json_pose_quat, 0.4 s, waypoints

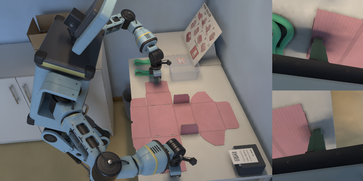R 515 -355 12, 1 1 -100, 11 -99 -1, 0. L 445 302 15, 1 -1 -100, 12 -99 1, 0. Base. Camera 429 -1000 1172, -7 72 -69, 100 4 -5
{"right": {"position": [0.515, -0.355, 0.012], "rotation": [0.005, -0.998, -0.055, -0.005], "gripper": 0.000}, "left": {"position": [0.445, 0.302, 0.015], "rotation": [0.003, 0.998, 0.060, 0.007], "gripper": 0.000}, "base": [0.000, 0.000, 0.000]}

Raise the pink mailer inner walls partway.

{"right": {"position": [0.514, -0.342, 0.010], "rotation": [0.009, -0.998, -0.055, -0.002]}, "left": {"position": [0.445, 0.302, 0.008], "rotation": [0.009, 0.998, 0.060, 0.006]}}
